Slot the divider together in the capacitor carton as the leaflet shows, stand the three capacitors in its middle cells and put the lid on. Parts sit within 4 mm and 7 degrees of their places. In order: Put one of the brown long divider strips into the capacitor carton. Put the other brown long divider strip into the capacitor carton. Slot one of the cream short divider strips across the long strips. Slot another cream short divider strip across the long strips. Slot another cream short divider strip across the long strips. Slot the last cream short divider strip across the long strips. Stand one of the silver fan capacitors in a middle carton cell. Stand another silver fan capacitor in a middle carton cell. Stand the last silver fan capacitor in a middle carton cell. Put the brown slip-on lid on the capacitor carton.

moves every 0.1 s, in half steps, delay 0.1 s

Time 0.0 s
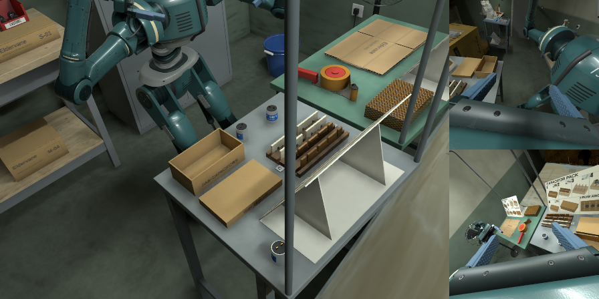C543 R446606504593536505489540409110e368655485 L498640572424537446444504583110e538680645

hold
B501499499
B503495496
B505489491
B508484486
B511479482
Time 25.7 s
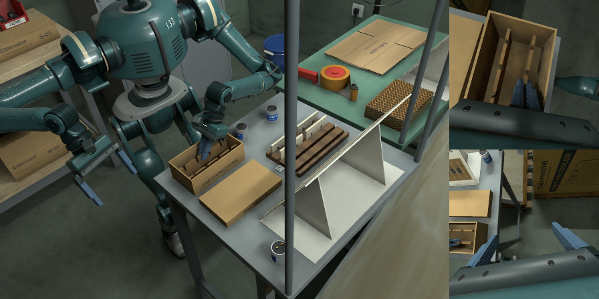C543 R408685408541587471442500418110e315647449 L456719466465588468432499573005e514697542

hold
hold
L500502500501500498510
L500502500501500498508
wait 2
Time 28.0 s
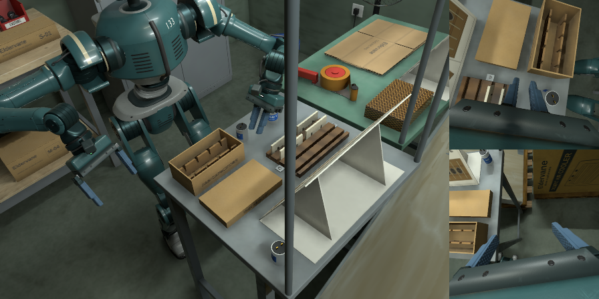C543 R408685408541587471442500418110e315647449 L502702475465588468432499573022e530684561

L591510516
L557520511
L524528505
L504526501
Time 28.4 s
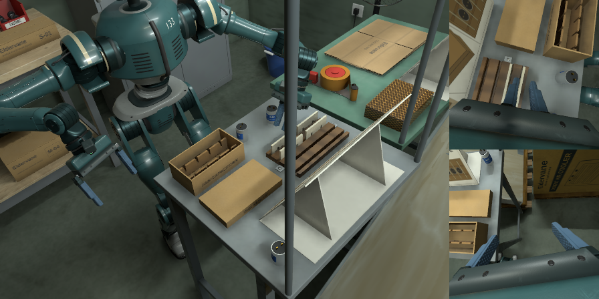C543 R408685408541587471442500418110e315647449 L520704478464588468432499573022e532681566

L500514500
hold
hold
hold
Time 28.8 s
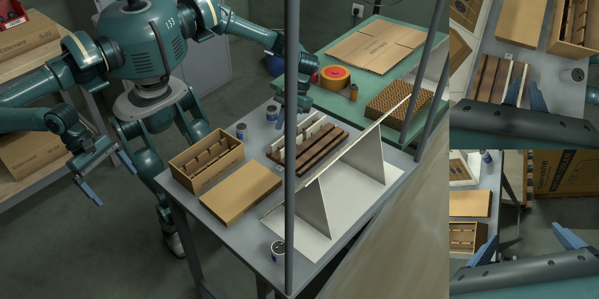C543 R408685408541587471442500418110e315647449 L520708478465588468432499573022e531682567

L500518500498500499500
L500538500
L500548500
L500542500
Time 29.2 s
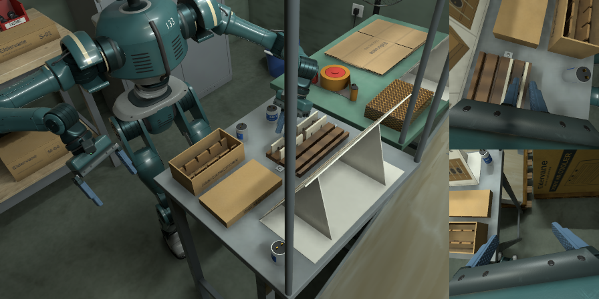C543 R408685408541587471442500418110e315647449 L520713478465588467432500573022e531683568

L500532500
L500518500
L500508500
hold
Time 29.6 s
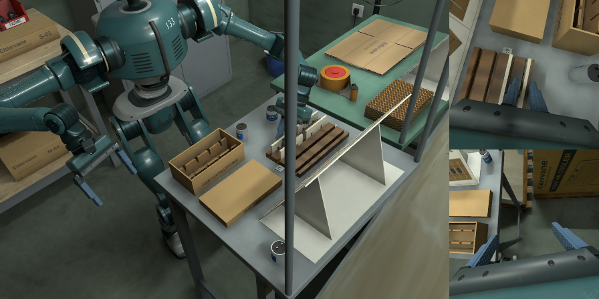C543 R408685408541587471442500418110e315647449 L520719478465588467432500573022e529686569

L500500500
L500500500501498498478
hold
L500500500500500500500
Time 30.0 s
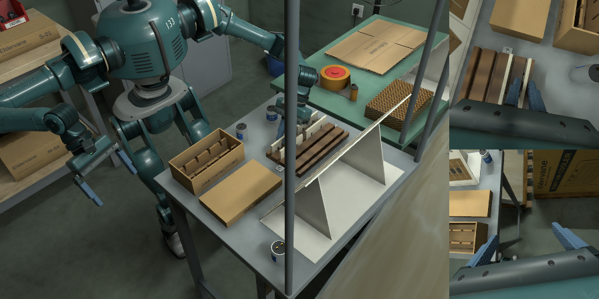C543 R408685408541587471442500418110e315647449 L520719478466588467431500573013e529686569

hold
hold
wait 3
L500476500
L500450500
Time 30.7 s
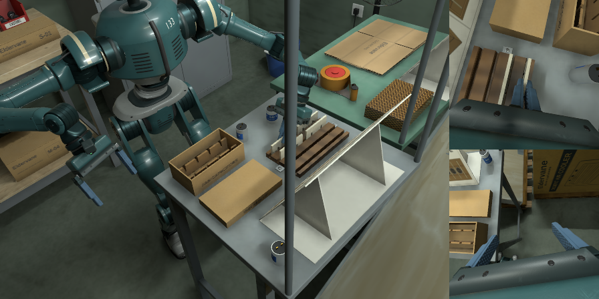C543 R408685408541587471442500418110e315647449 L520719478466588467431500573005e529686569

L500426500
L497418497500498500500
L480422490500488500500
L461434482500476500500
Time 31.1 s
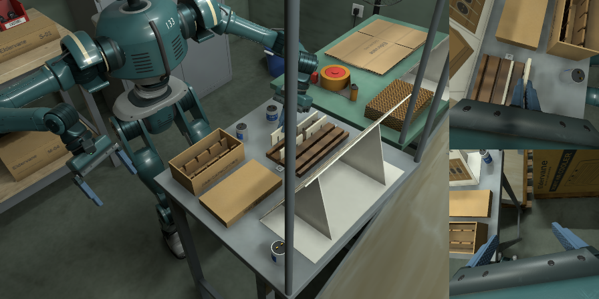C543 R408685408541587471442500418110e315647449 L520705478466588467431501572005e532681567

L448458477500470500500e497502474
L443480475502466501500e492512471
L441492474502464501500
L441496472502462501500
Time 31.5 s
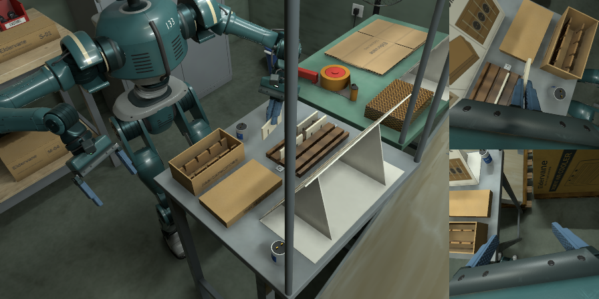C543 R408685408541587471442500418110e315647449 L510695474474588461418500557005e532681562

L439500472502462501500
L439500474502462501500
L439500474502462501500
L441500474502462501500
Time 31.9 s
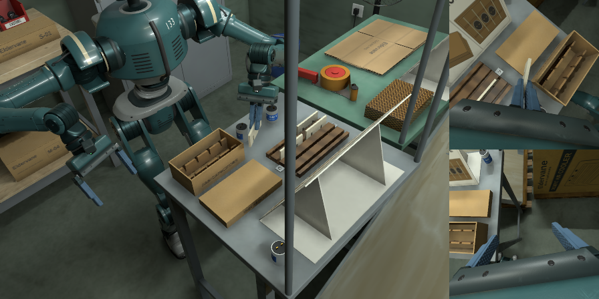C543 R408685408541587471442500418110e315647449 L497695468485589457405500532005e529683553

L440500476502464501500
L440500476502464501500
L438498476502462501500e472490433
L438498476502462501500e478470433
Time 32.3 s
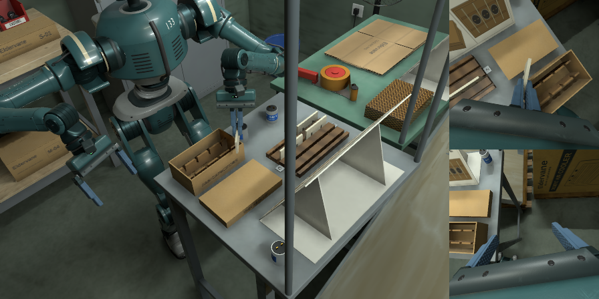C543 R408685408541587471442500418110e315648449 L484695463497589455400499505005e523684540

L440500476502462501500e480458434
L440500476502462501500e476454433
L440500476502462501500e468452430
L440500476502464501500e461450432
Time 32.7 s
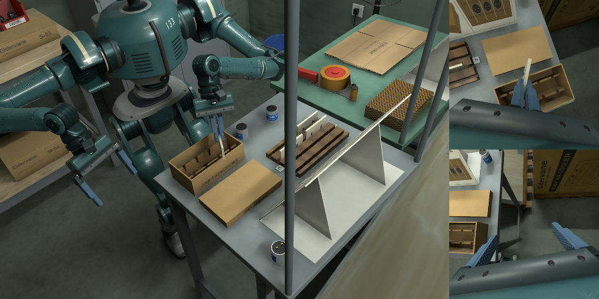C543 R408685408541587471442500418110e315647449 L471695458509590458403499477005e518677526

L440500478502464501500e456448435
L440500478502462501500e448444435
L440500478502462501500e445446440
L442500479502464501500e442450448
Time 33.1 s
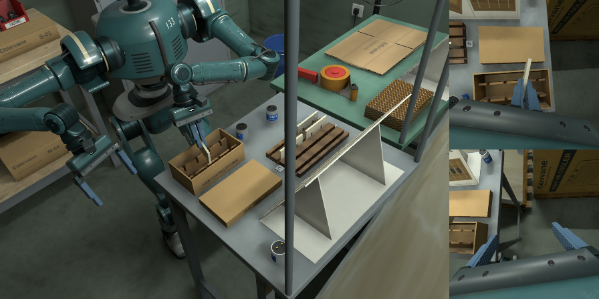C543 R408685408541587471442500418110e315647449 L458695453521591463413500451005e508666512

L451510483502470501500e447460460
L464522489500478500500e462474474
L481522494500488500500e479480486
L494518498e497490497
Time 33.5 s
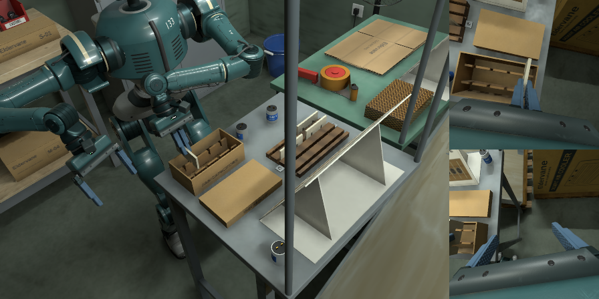C543 R408685408541587471442500418110e315647449 L448697449528591470426501433005e497657503

L500510500e504490501
L500506500e506486502
hold
hold
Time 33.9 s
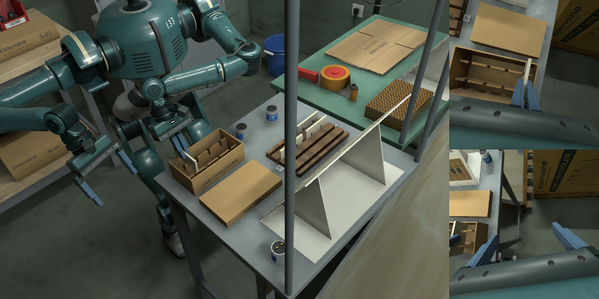C543 R408685408541587471442500418110e315647449 L447700449529591470427501432005e496654502

hold
L500502500499498502500
L501506498499498504500
L501510498
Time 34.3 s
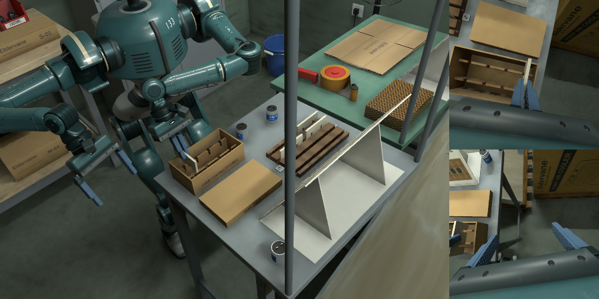C543 R408685408541587471442500418110e315647449 L447700449528591470427500431005e497654502

L502512499501500502500
L503510497
L504506495498500499500
L502506499495500494500
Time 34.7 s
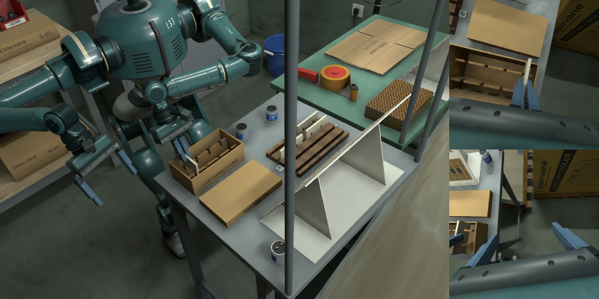C543 R408685408541587471442500418110e315647449 L447702448527592470427499431005e497655503

L499508502493500494500
L497514503493500494500
L497518503493500494500
L498518501
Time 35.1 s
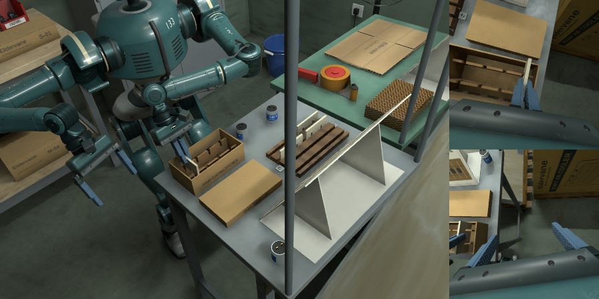C543 R408685408541587471442500418110e315647449 L447705449531589466427499431005e497656502

L498516499499500498500
L500514500
L500512500
L500510500
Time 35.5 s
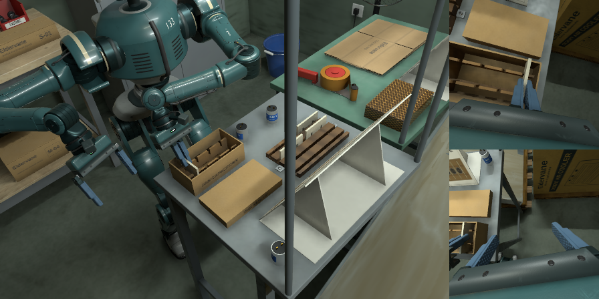C543 R408685408541587471442500418110e315647449 L447708449532588465427500431005e496657502

L500510500
L500514500
L500518500
L500524500
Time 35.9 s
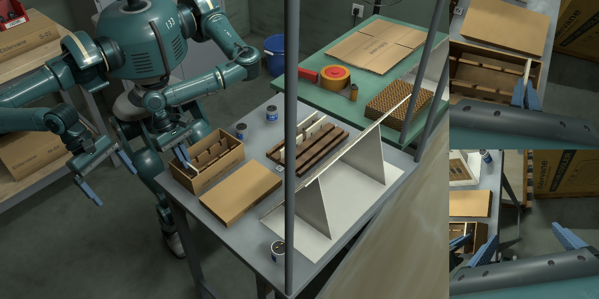C543 R408685408541587471442500418110e315647449 L447710449532588465427499431005e496659502

L500530500
L500532500
L500530500
L500522500
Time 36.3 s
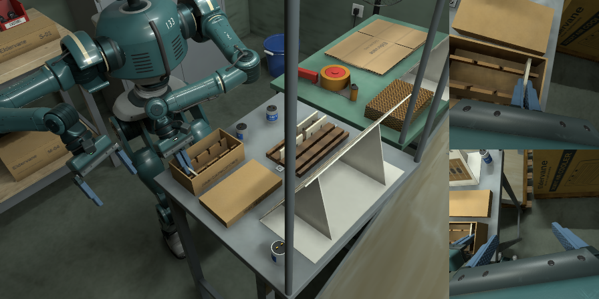C543 R408685408541587471442500418110e315647449 L447717449532588465427500431005e495661503

L500514500
hold
hold
hold
L500502500500500500510
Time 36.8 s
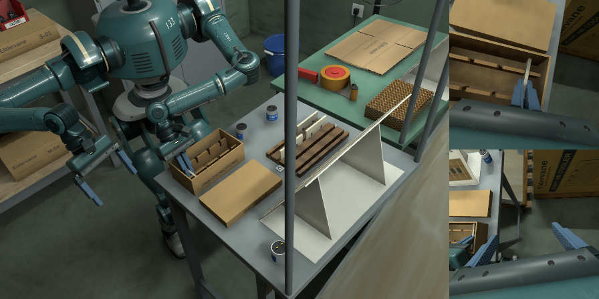C543 R408685408541587471442500418110e315647449 L447719449532588465427499431005e495663503

L500502500500500500508
hold
hold
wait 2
L499476502
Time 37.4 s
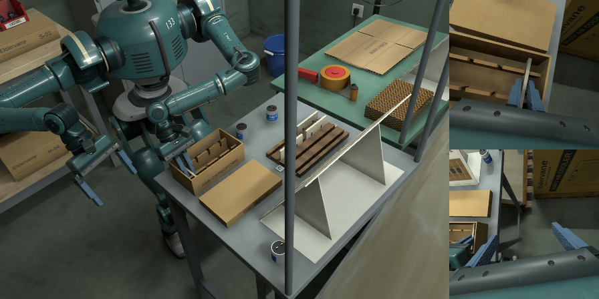C543 R408685408541587471442500418110e315647449 L447719449532588465427499431013e495663503

L499450502
L504428501500502500500
L510420501500506500509
L531438507500518500500
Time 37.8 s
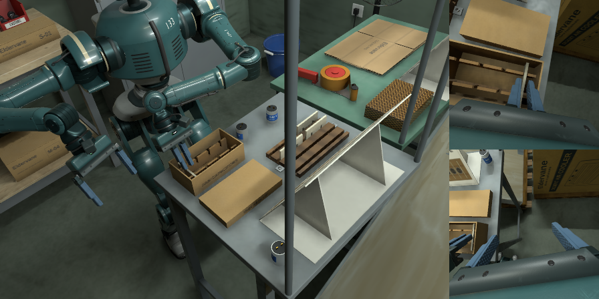C543 R408685408541587471442500418110e315647449 L448708449532588465427499432013e496659503

L553466511500530500500
L564488515500536500500
L566496517500538500500
L566502517500538500500
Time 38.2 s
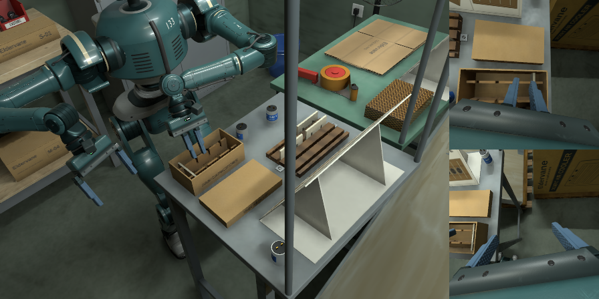C543 R408685408541587471442500418110e315647449 L459701451523588458414499450022e509653510

L566502517500538500500
L565502519500538500500
L565500519500538500500
L565502519501538498500
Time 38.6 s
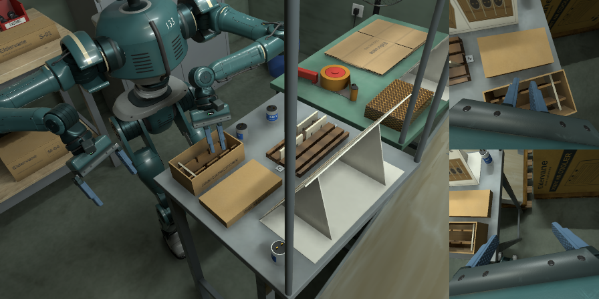C543 R408685408541587471442500418110e315647449 L473701455511588453403499476022e524653525

L566502517501538498500
L565502519500538500500
L567500520500538500500
L567500520500538500500e525490572
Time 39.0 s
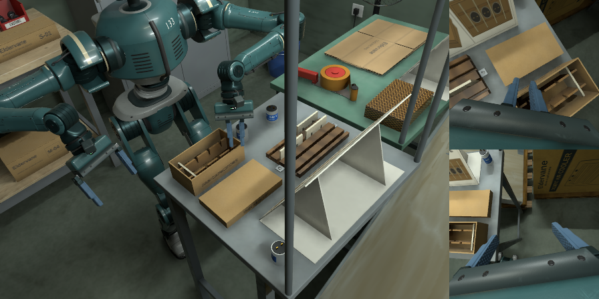C543 R408685408541587471442500418110e315647449 L487701459498588452400500504022e534652542

L565500519500538500500
L565502519500538500500
L565502521500538500500
L567502522500538500500
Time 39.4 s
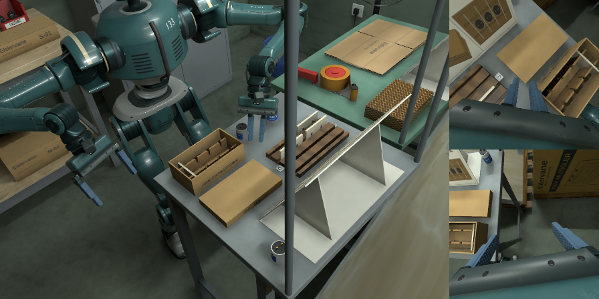C543 R408685408541587471442500418110e315648449 L501702463485588454405500531022e538651556

L567500522501538498500
L567502522501540498500
L565502521500540500500
L564502523500538500500
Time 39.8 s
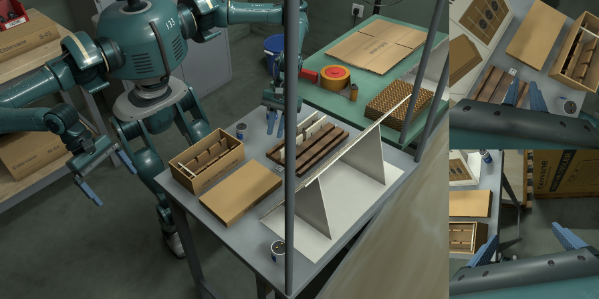C543 R408685408541587471442500418110e315648449 L515702468473588460417500556022e539652564

L560506522500534500500
L542520514501524498500
L521532506501512498500
L506528502
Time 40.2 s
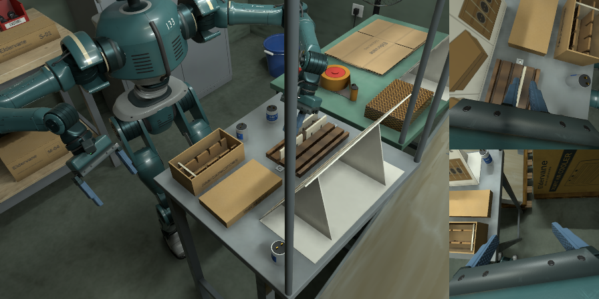C543 R408685408541587471442500418110e315648449 L526705471465588467431500572022e539654565

L502514501500502500500
L500504500
hold
hold
L500518500
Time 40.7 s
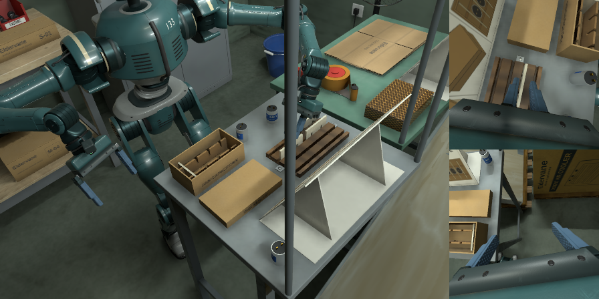C543 R408685408541587471442500418110e315648449 L526707472465588467432500573022e539656564

L500538500498500499500
L500548500
L500544500
L500532500
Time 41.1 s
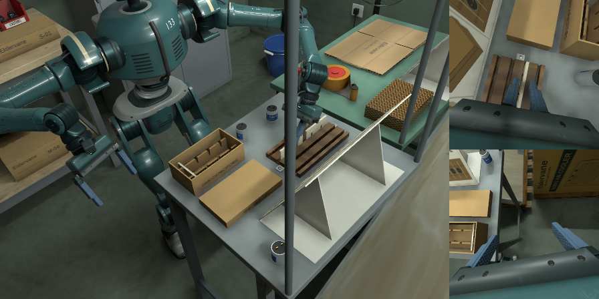C543 R408685408541587471442500418110e315648449 L526714472465588467432501573022e539659564

L500518500
L500508500
hold
hold
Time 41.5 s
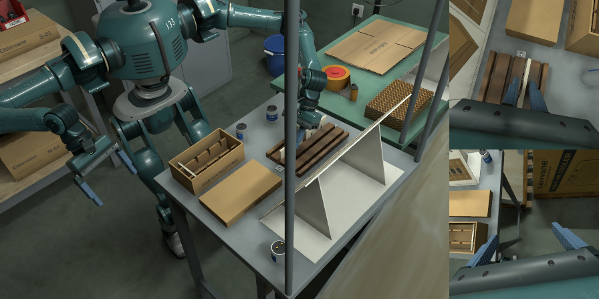C543 R408685408541587471442500418110e315648449 L526719472465588467432501573022e538660564

L500500500500500500478
hold
hold
hold
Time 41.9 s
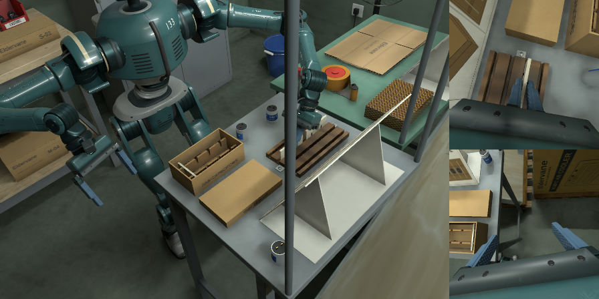C543 R408685408541587471442500418110e315648449 L526719472465588467432501573007e538661564

hold
hold
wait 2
L500476500e502484499
L500450500e504472499
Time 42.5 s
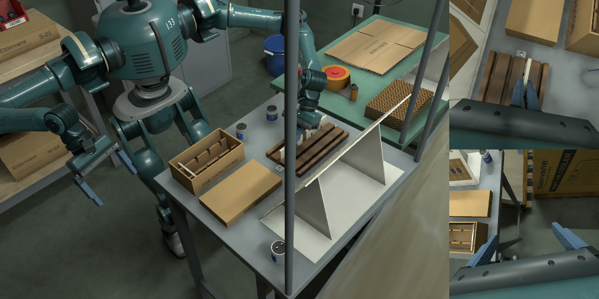C543 R408685408541587471442500418110e315648449 L526718472465588467432500573005e538661564

L500426500
L494418498500498500500
L479420494500488500500
L463434491502476501500
